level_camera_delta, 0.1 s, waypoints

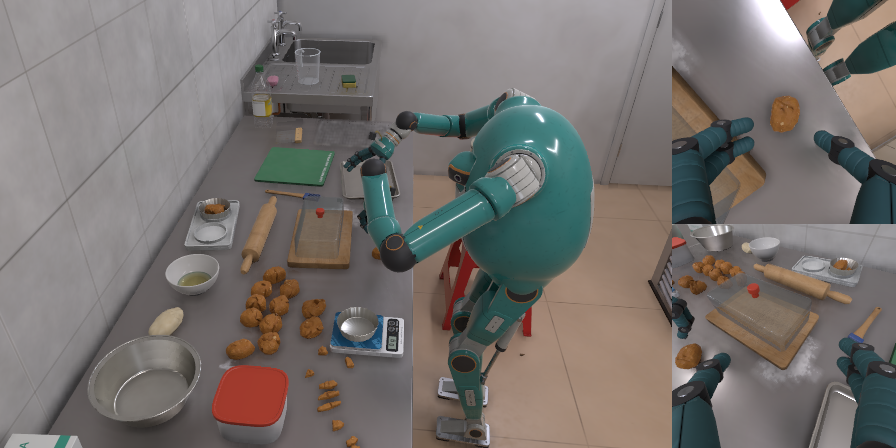R 76 925 1652, -67 62 -42, -53 1 85, 120, tips 0 -69 146, 12 68 147, -12 68 147. L 129 989 1399, 13 98 12, 72 -1 -69, 63, tips 0 40 139, 12 -39 140, -12 -39 140. Base. Camera 1078, 0 56 83, 100 1 0

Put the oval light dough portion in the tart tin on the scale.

R500500500500500500501t500500500i500500500m500499500 L505522505501500500498t500499500i500501500m500500500 B500500500
